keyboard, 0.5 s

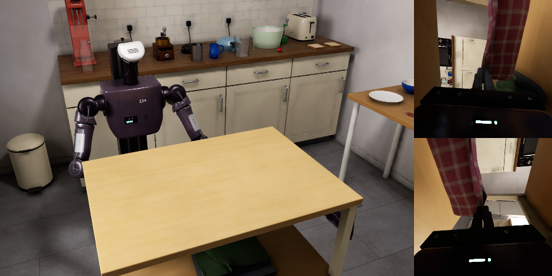R -282 1018 1092, 24 19 -95, 8 -98 -18, 3. L -96 1019 1154, 15 18 -97, -7 98 17, 3. Base. Camera 1597, 0 47 88, 100 0 0

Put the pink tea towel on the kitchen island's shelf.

R> f1 s16 i1 x2 L> d1 f1 s16 i1 x3
